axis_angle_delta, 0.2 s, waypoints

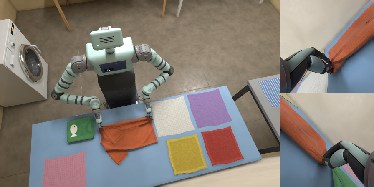R 443 -184 834, 43 0 -90, 90 1 43, 0, tips 13 37 102, 16 48 104, 4 49 104. L 440 196 834, 44 0 -90, -90 -2 -44, 0, tips 13 -38 103, 17 -46 105, 2 -43 104. Base. Camera 833 38 2147, -42 9 -90, 21 98 0

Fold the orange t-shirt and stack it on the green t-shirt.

right position: -1.3 0.0 -1.0; rotation: -0.19 0.98 0.02 0.3; thumb: 0.4 2.5 -1.4; index: 0.0 -1.8 -0.9; middle: 0.0 -0.9 -0.4
left position: -1.3 0.0 -1.1; rotation: 0.35 0.89 -0.29 1.1; thumb: 0.4 -2.6 -1.6; index: -0.2 2.0 -1.1; middle: 0.2 0.7 -0.4
